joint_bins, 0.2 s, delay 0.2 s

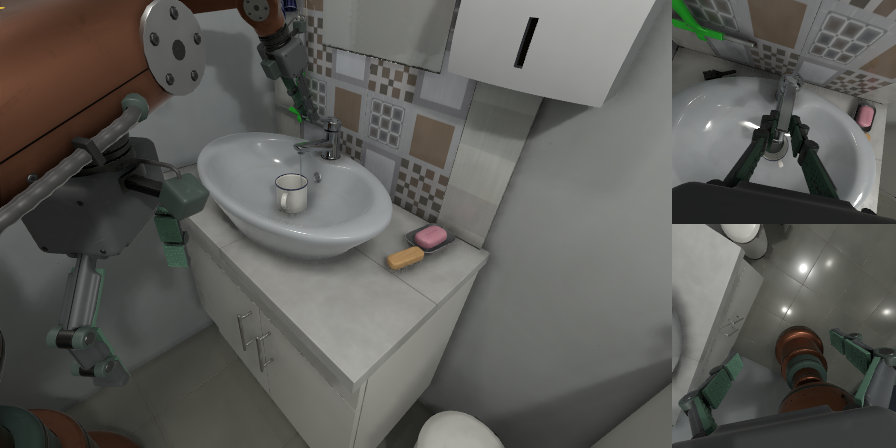R joints 101 35 -63 85 -81 103 -107, 509 31 252, 0 0 -100, 0 -100 0, 138. L joints 93 96 -78 74 -95 80 -135, 623 639 273, 32 32 -89, 71 -71 0, 22. Torso joints 337. Camera 694 -197 553, 2 80 -60, 100 2 5

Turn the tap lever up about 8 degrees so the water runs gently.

128 128 128 128 128 128 128 255 128 128 128 127 129 128 128 77 128
